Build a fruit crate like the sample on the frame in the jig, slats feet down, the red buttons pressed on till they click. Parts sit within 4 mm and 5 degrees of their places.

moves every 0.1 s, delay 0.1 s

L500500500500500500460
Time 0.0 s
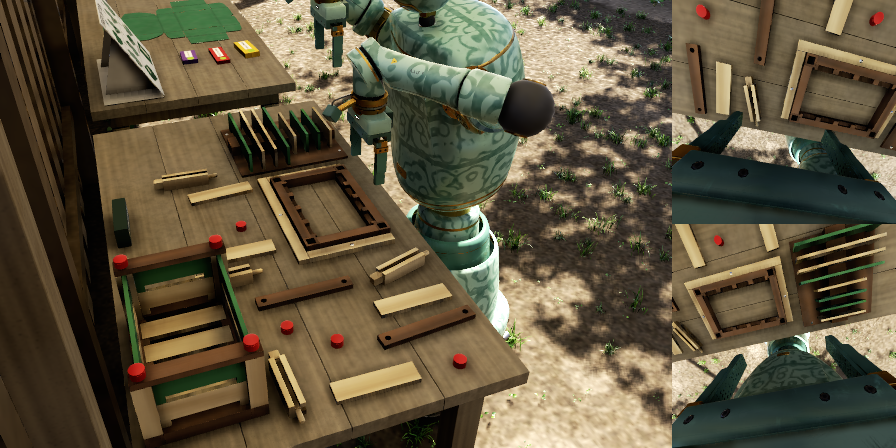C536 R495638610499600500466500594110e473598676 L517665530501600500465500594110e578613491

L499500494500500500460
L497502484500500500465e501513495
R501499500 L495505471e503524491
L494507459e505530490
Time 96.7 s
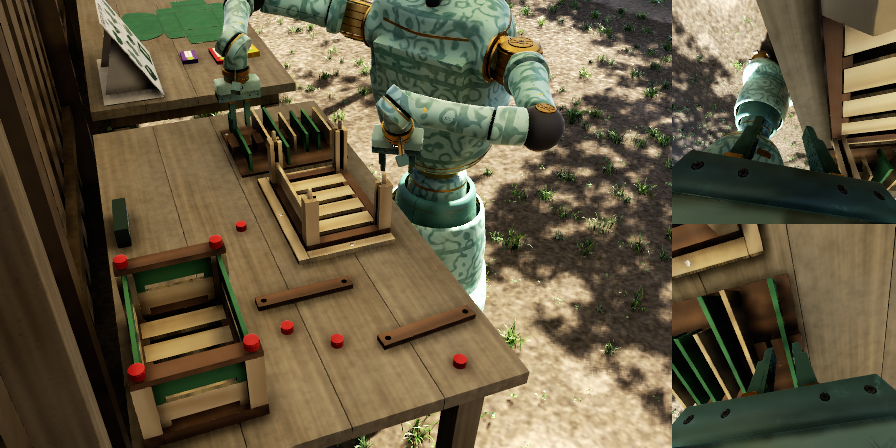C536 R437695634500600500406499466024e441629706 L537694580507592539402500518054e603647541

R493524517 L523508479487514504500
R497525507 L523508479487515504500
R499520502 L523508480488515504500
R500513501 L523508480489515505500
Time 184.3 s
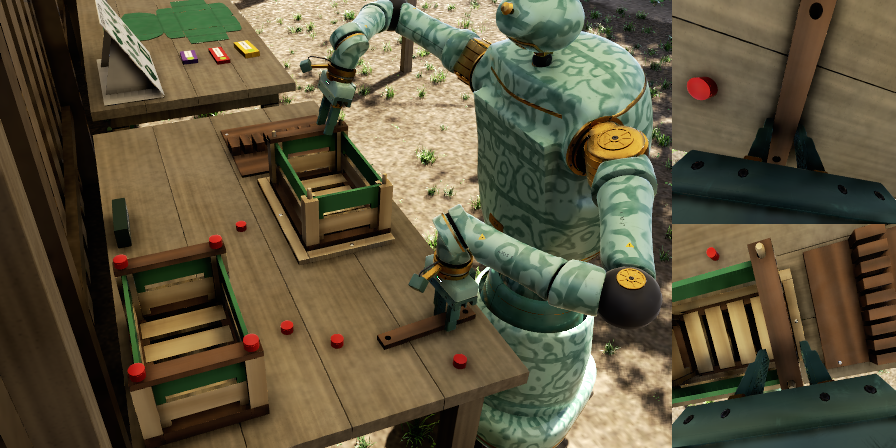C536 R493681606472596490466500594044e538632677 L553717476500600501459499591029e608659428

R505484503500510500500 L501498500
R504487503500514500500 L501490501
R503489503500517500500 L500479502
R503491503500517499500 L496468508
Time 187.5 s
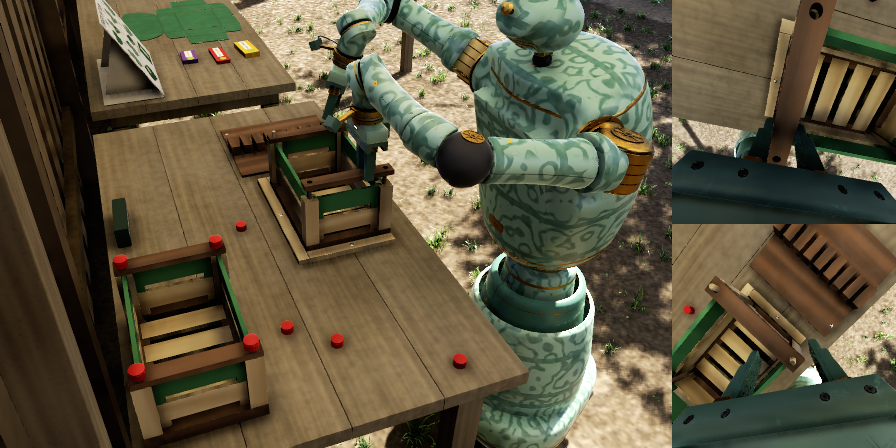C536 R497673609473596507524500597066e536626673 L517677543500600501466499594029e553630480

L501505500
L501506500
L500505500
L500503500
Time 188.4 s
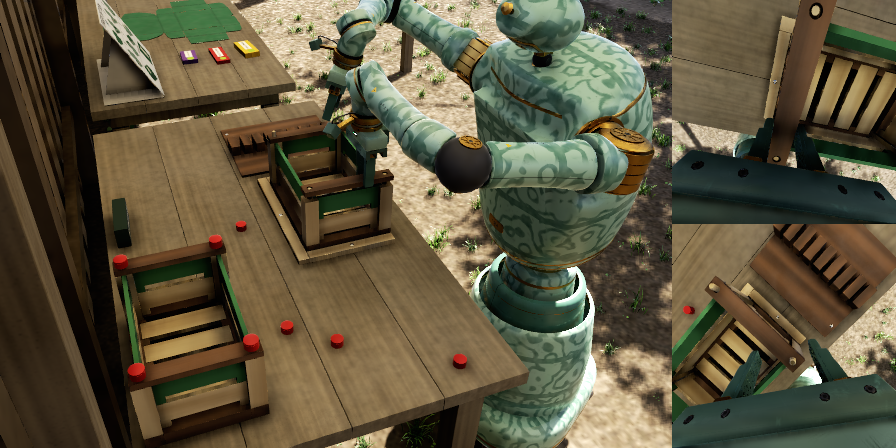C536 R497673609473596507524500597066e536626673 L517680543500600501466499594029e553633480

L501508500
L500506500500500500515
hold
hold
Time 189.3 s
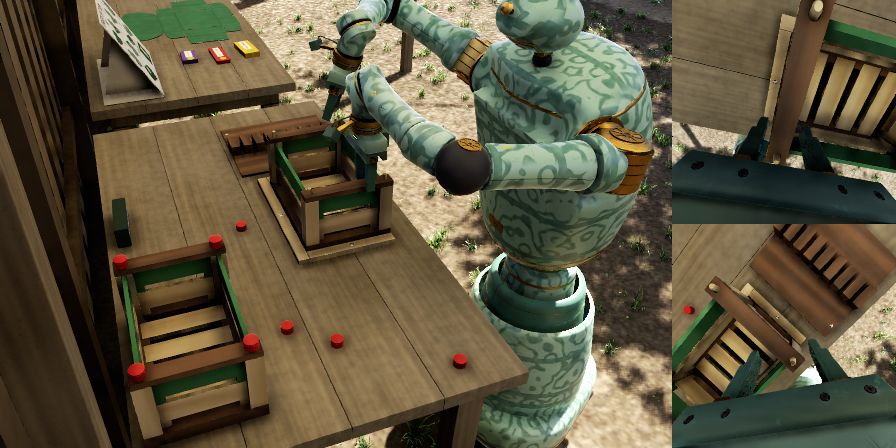C536 R497673609473596507524500597066e536626673 L517681543501600501466499594044e553634480

L507470483e508483486
L513478469e514487471
L518490457e519496459
L521500451
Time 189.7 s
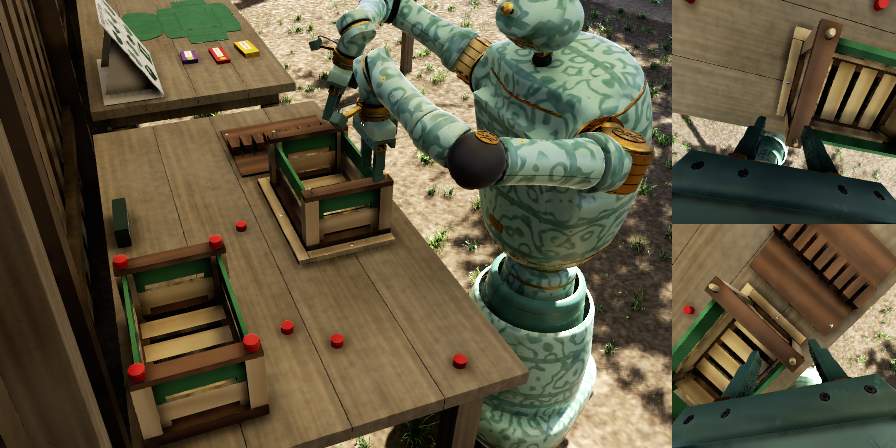C536 R497673609473596507524500597066e536626673 L521670533500600501466499594050e557627473

L521506451
L521509451
L521512450e531514459
L521514450e533516462
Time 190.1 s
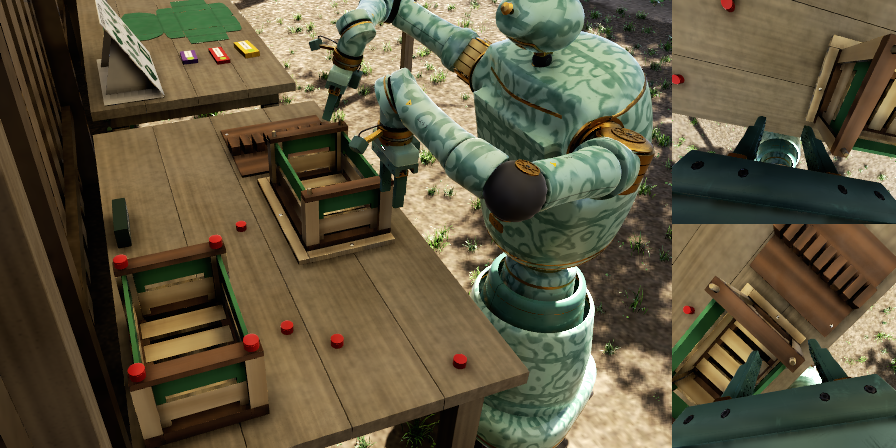C536 R497673609473596507524500597066e536626673 L530673512500600501466499594050e568629454

L521515451e535517465
L520516452e537518468
L520517452
L520518452
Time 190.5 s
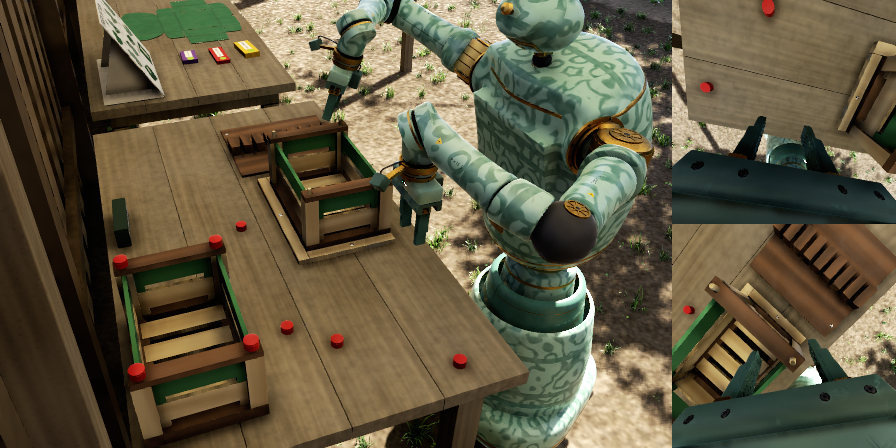C536 R497673609473596507524500597066e536626673 L538679491500600501466499594050e583636438

L520518452
L520519453
L520520454
L520521455
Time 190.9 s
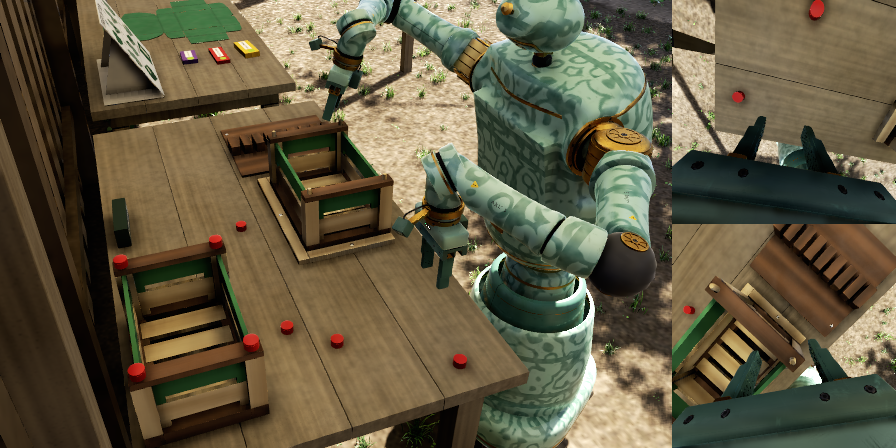C536 R497673609473596507524500597066e536626673 L546687470500600501466499594050e602643428

L519522456
L517525460
L514527466
L509525480
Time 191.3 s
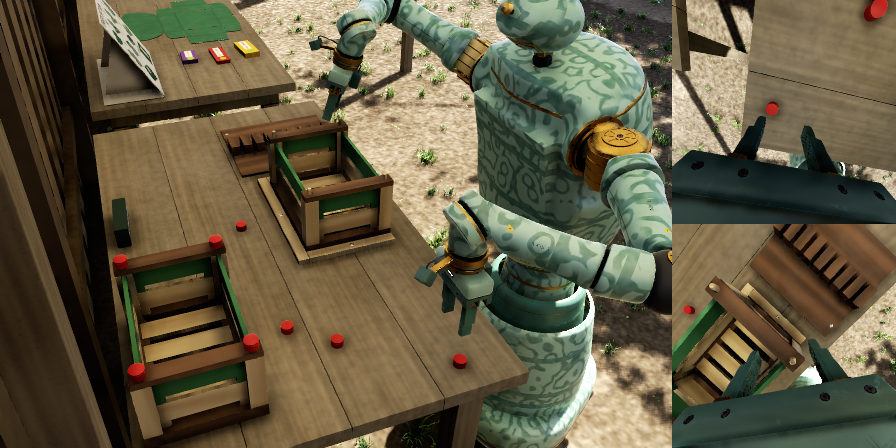C536 R497673609473596507524500597066e536626673 L554698452500600501466499594050e619648425

L503520493
L501514499
L500508500
L500503500
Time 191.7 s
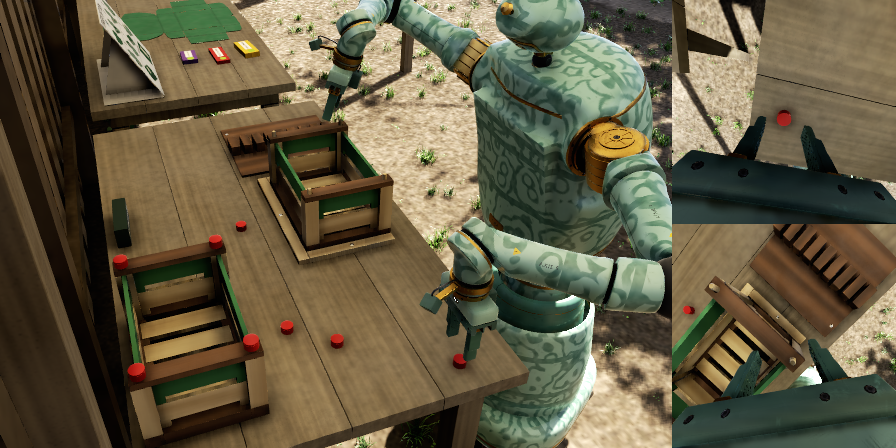C536 R497673609473596507524500597066e536626673 L555706449500600501466499594050e623651424

hold
hold
L503509502
L504519503
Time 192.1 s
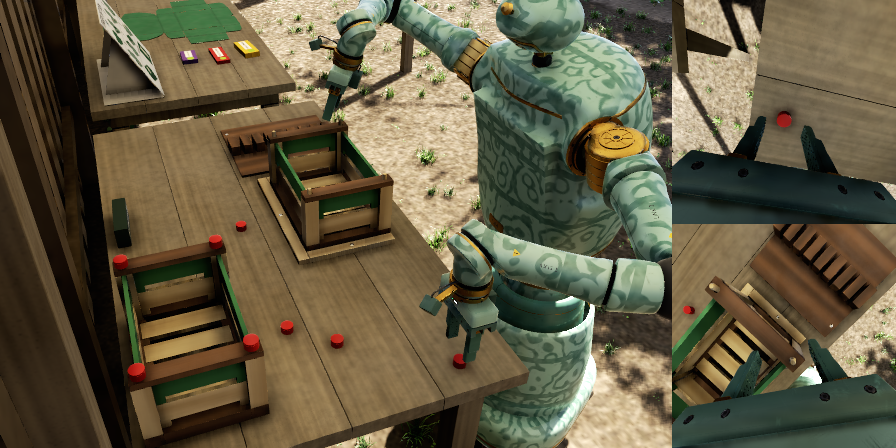C536 R497673609473596507524500597066e536626673 L555707449500600501466499594050e623651424

L503522502
L502520501
L501515500
L500509500
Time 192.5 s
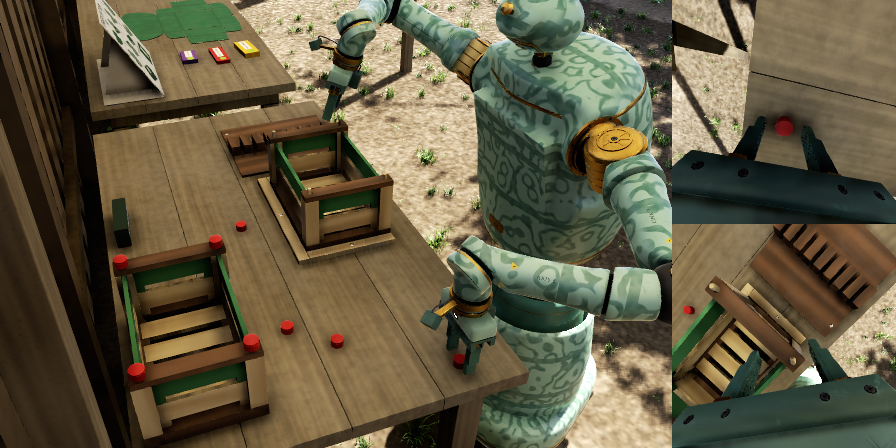C536 R497673609473596507524500597066e536626673 L556715450500600501466499594050e624654425

L500504500
hold
hold
L501499500500500500460
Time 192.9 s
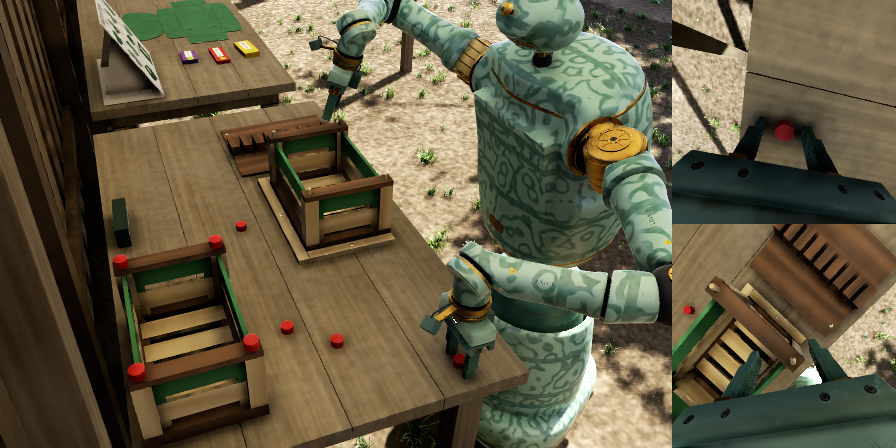C536 R497673609473596507524500597066e536626673 L556718450500600501466499594050e624655425

L500499500500500500460
L500499500500500500462
hold
L501498501
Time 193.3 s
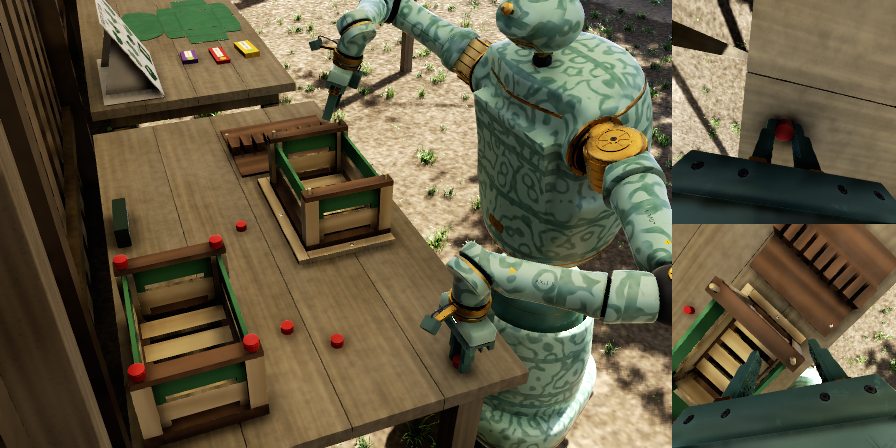C536 R497673609473596507524500597066e536626673 L556718449500600501466499594023e624655425

L501490501
L499481503
L496473513
L492468525
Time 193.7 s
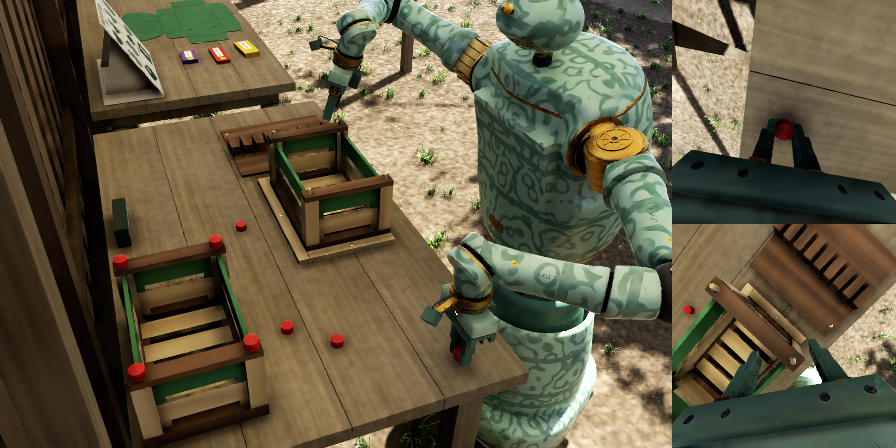C536 R497673609473596507524500597066e536626673 L556712451500600501465499594023e624654425

L489468535
L487471540
L486474543
L485475544
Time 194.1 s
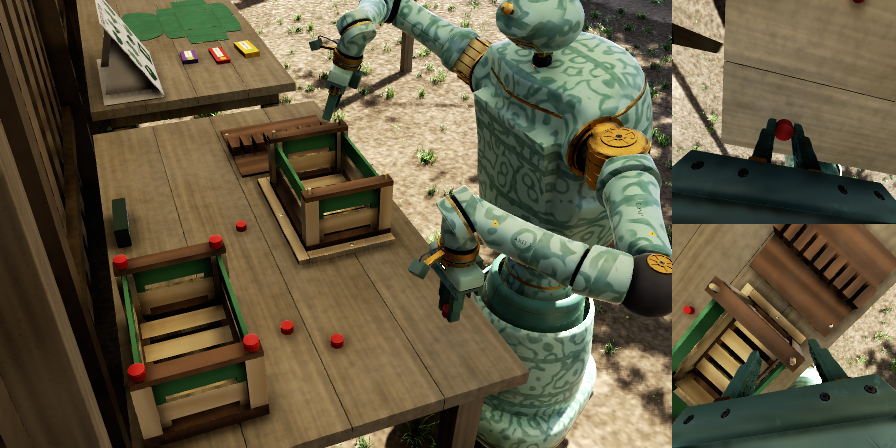C536 R497673609473596507524500597066e536626673 L551699466500600500466500594023e613651426

L486476545
L486476546
L486477545e459485519
L485478546e459485522
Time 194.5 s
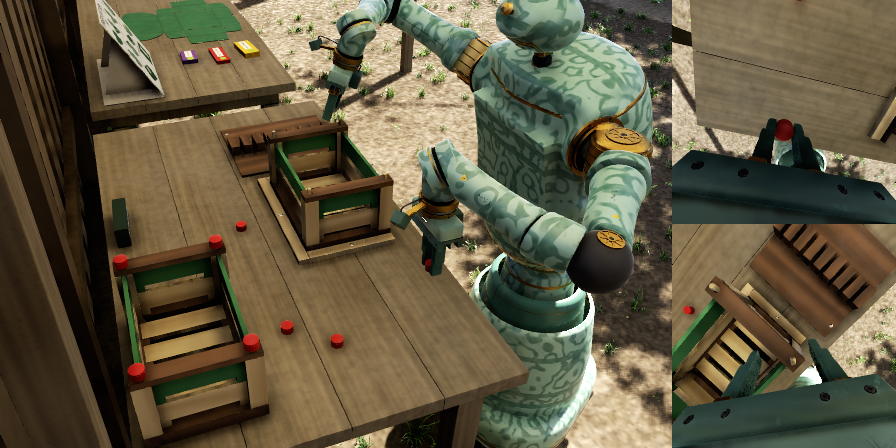C536 R497673609473596507524500597066e536626673 L546690483501600500466500594023e595644431

L485478546
L485479546
L485479546
L486480546e468483534
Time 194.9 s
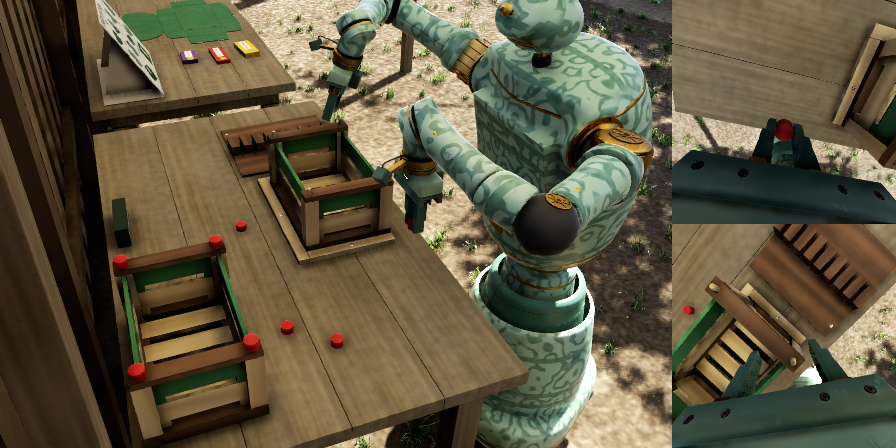C536 R497673609473596507524500597066e536626673 L538680505501600500466500594023e578636442

L486481547
L485482547
L485484547
L485485547e479490540
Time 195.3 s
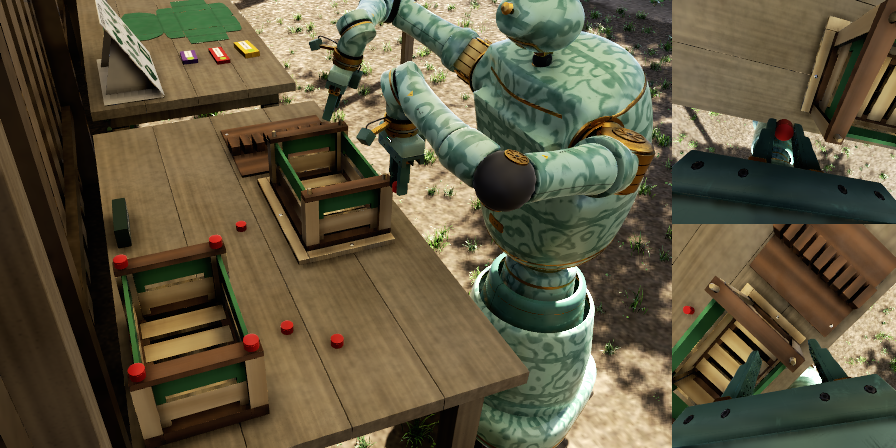C536 R497673609473596507524500597066e536626673 L532672525501600500466500594023e564627459

L486489544
L487494540
L491503528
L495510515
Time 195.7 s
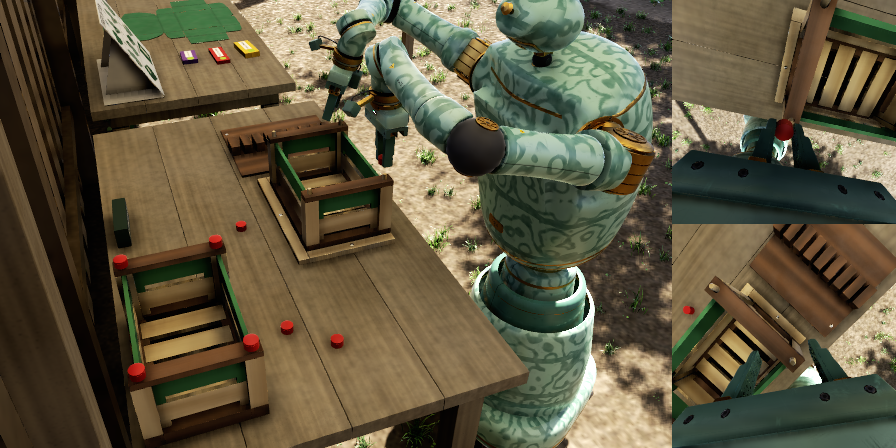C536 R497673609473596507524500597066e536626673 L526668544501600500466500594023e556623477

L498511505
L500507500
L501504499
hold
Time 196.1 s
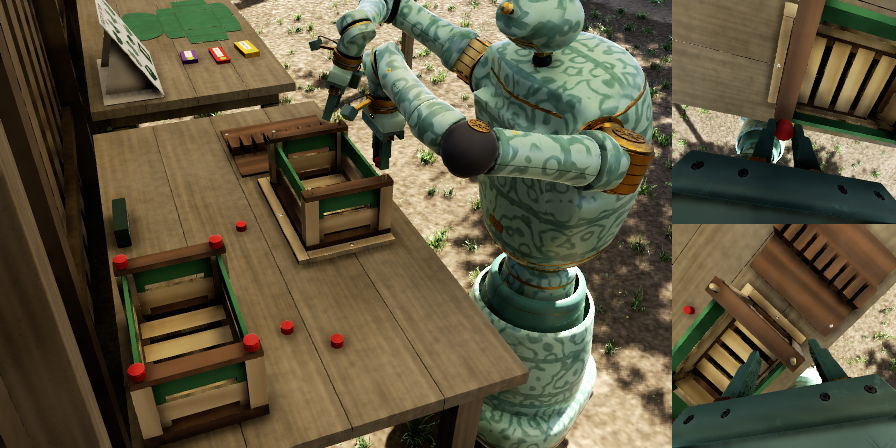C536 R497673609473596507524500597066e536626673 L525672546501600501466500594023e554625480

hold
hold
L504503501
L507506502
L507507502
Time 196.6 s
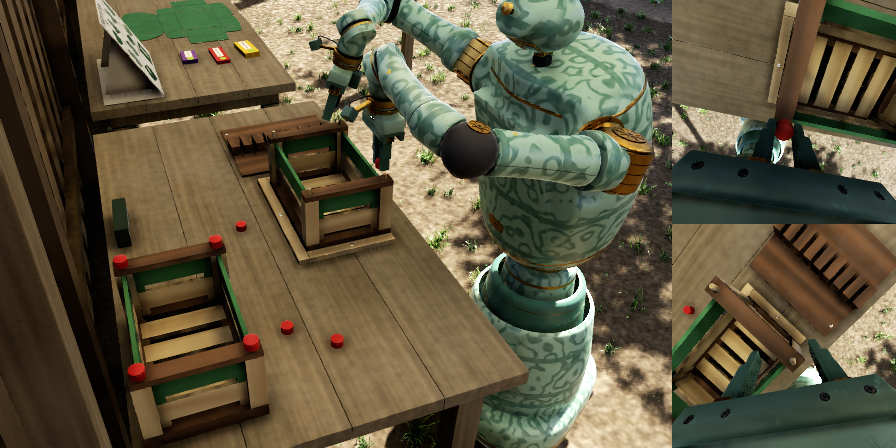C536 R497673609473596507524500597066e536626673 L526673546501600501466500594023e554626480

L505506501
L503506500
L501506500
L501506500
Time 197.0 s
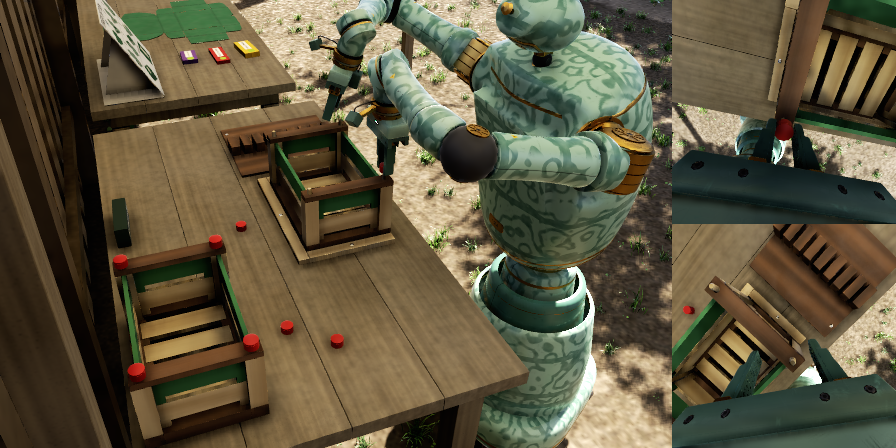C536 R497673609473596507524500597066e536626673 L528676546501600501466500594023e554627479

L501507501e498508501
Le499507499
L501501500
hold
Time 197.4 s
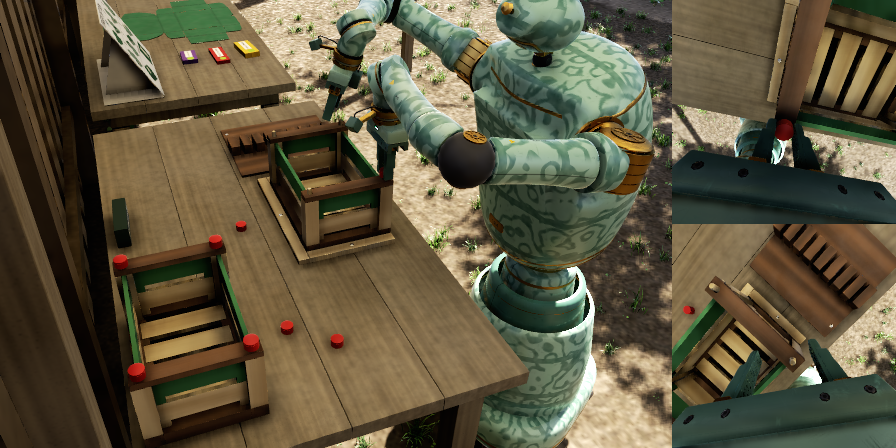C536 R497673609473596507524500597066e536626673 L528679547501600501466500594023e554630479

hold
L500502500
L500505500500500500510
hold
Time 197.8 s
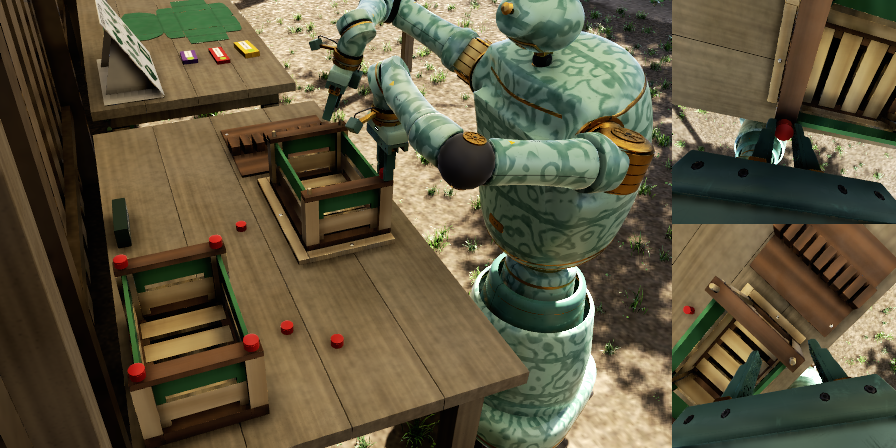C536 R497673609473596507524500597066e536626673 L528679547501600501466500594023e554630479

hold
hold
L501498500
L500491500
L500484500
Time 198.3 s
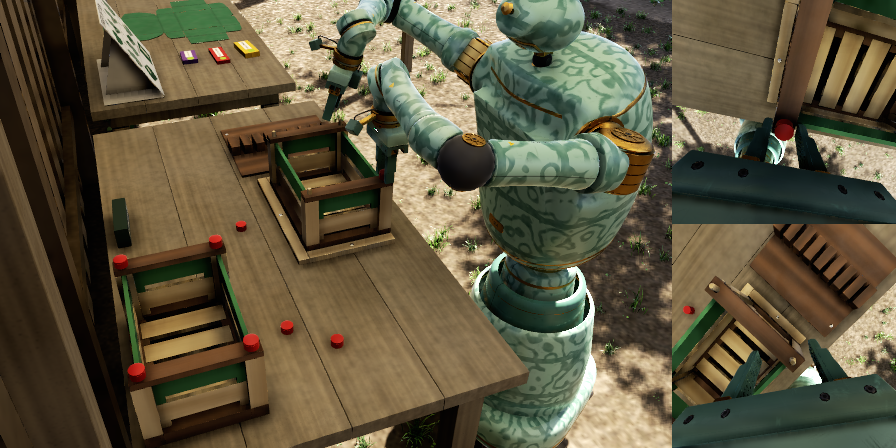C536 R497673609473596507524500597066e536626673 L528680547501600501466500594033e554631479

L501485500
L501491500
hold
L500499500
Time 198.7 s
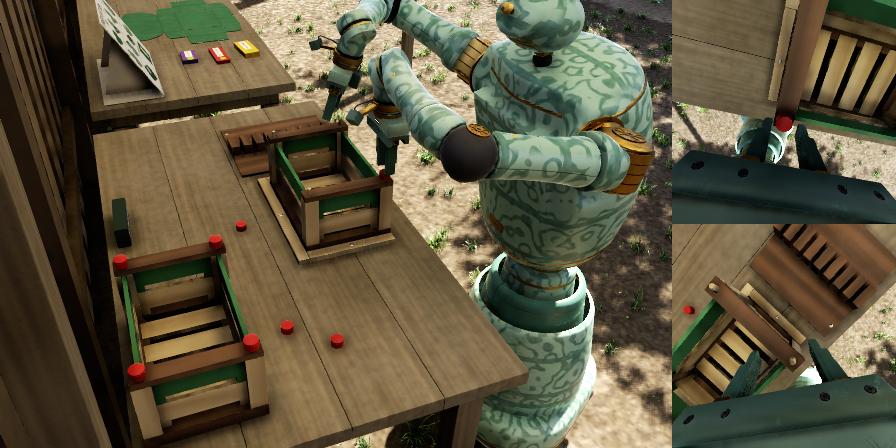C536 R497673609473596507524500597066e536626673 L528675547501600501466500594033e554627479

L500499500500500500467
hold
hold
L501500500
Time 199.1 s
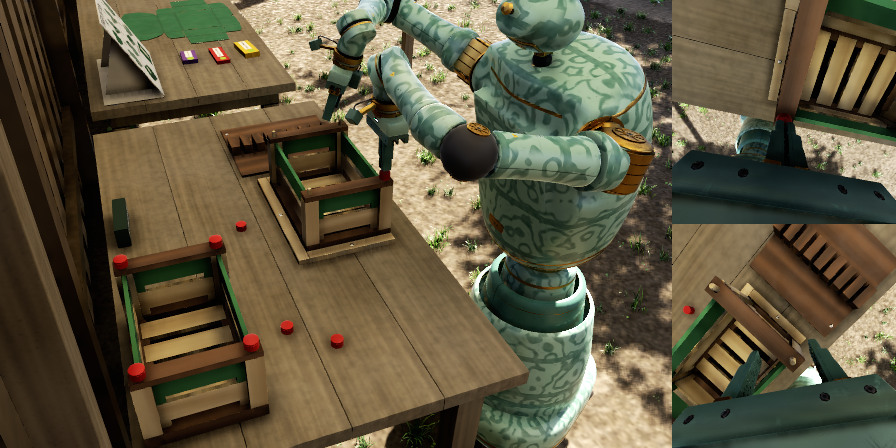C536 R497673609473596507524500597066e536626673 L528674547501600501466500594000e554627479

hold
L501504500
L501507500
L500505500
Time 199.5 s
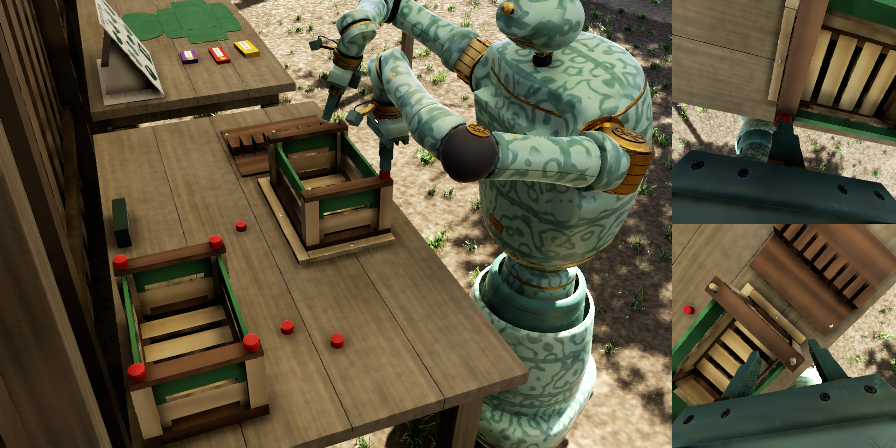C536 R497673609473596507524500597066e536626673 L528676547501600501466500594000e554627479

hold
hold
L500507500
L501510500
L501512499
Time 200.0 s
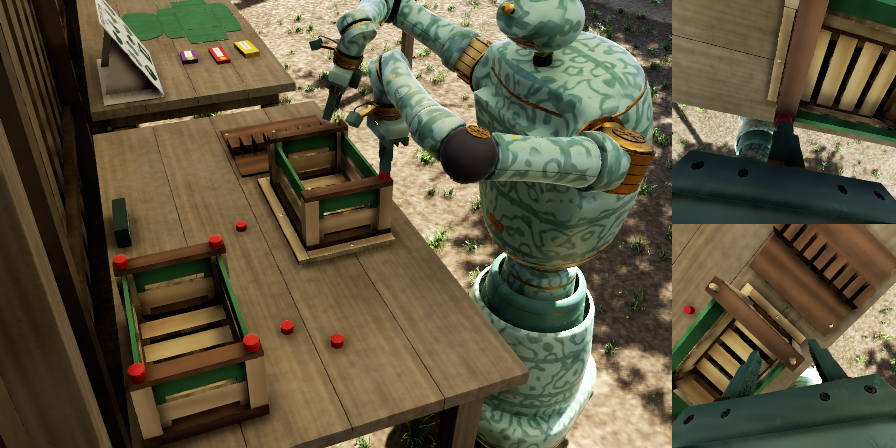C536 R497673609473596507524500597066e536626673 L528676547500600501466499594000e554628479

L500514499
L500514500
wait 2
R502496502500505500500 L500505500e499505500
R505491505500510500500 L500496499499500499540e500499501
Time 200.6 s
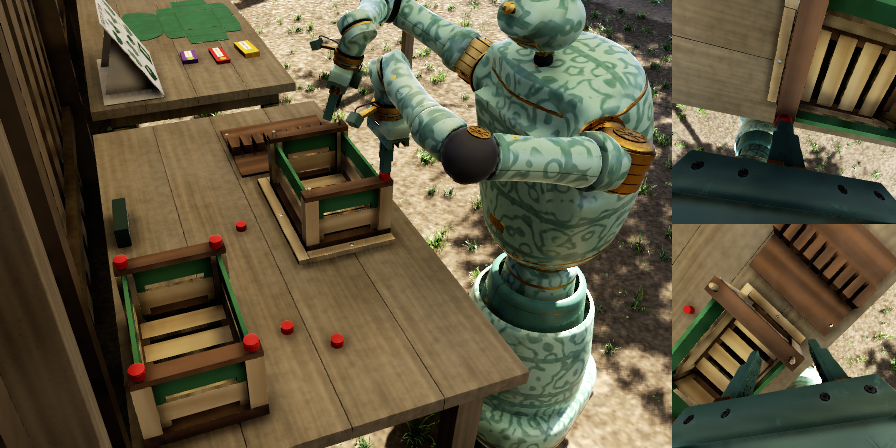C536 R497673609473596507524500597066e536626673 L528676547500600501466499594000e554628479

R507489506500513500500 L501483495500499500540
R509489506500515500500 L503473489500499500531
R510489506500516500500 L504477475500499500500
R508490506500517499500 L504486462500498500500
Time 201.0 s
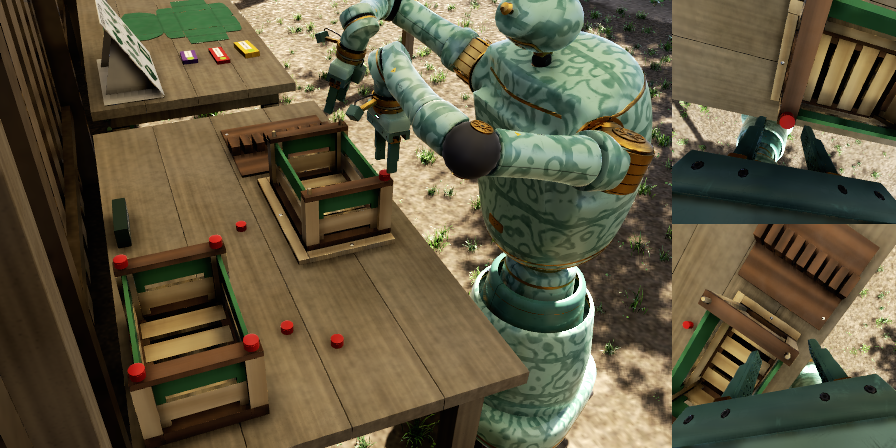C536 R500669612474596511542500591066e537624673 L528670544501600500465500594050e556624478

R507490506500517499500 L505494454500497500500e518502461
R508490506500516500500 L506500451500497500500
R509489506500514500500 L506503450500497500500
R508490505500511500500 L506504451500496499500
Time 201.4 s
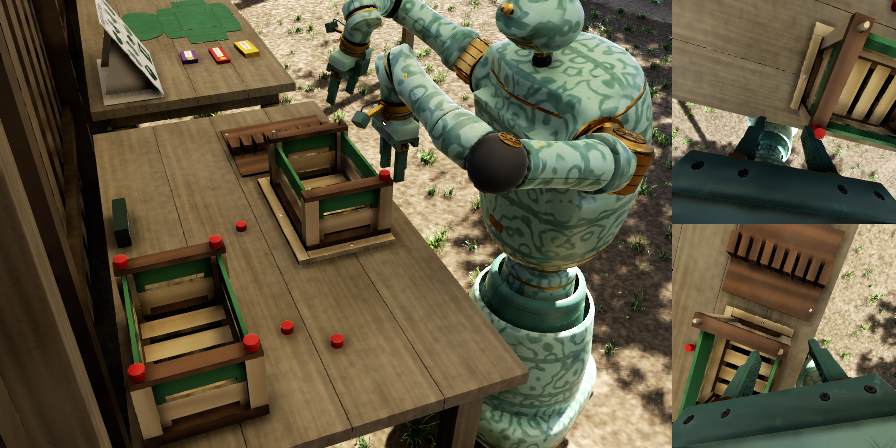C536 R503665614478596517563501578066e537622673 L530667526500600501461499592050e563623462

R505494503500506500500 L506506451500496499500e525512466
L506507451499497500500
L506507452499497500500
L505506457
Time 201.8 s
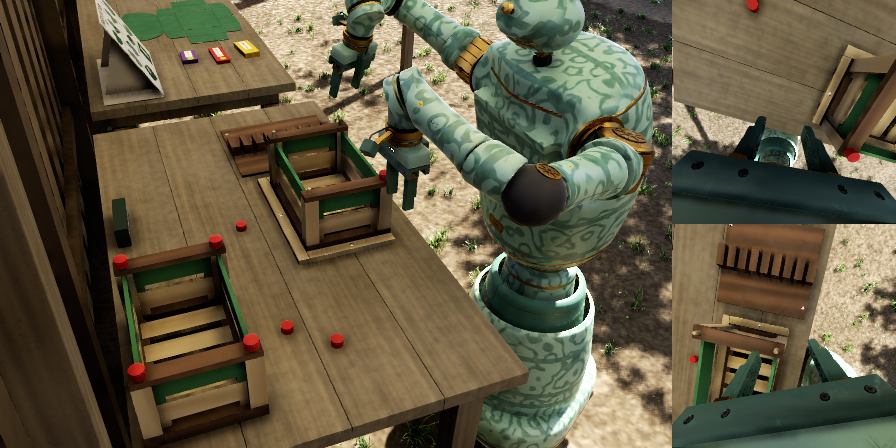C536 R505662616480596519571501571066e538621673 L532669504500600501457499590050e575628447

L504504467
R500500501 L503503476499499500500
L502501488
hold
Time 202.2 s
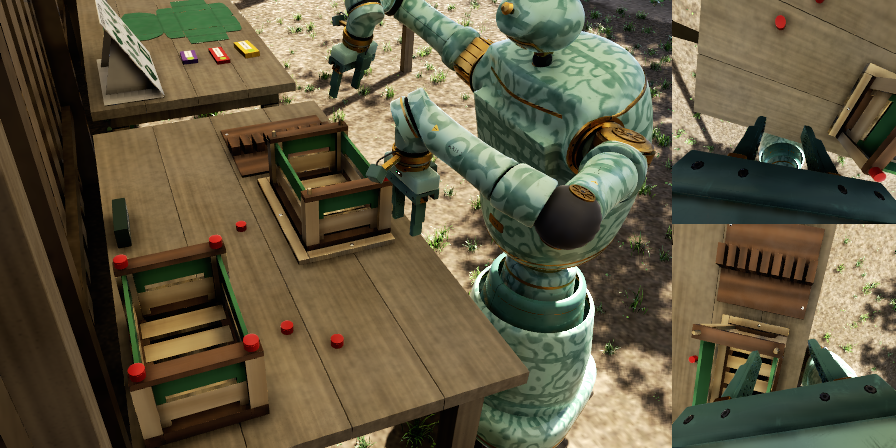C536 R505662616480596519570501571066e538621673 L533671489500600501455499589050e584630439

hold
L500500500
B500499500
B503493495
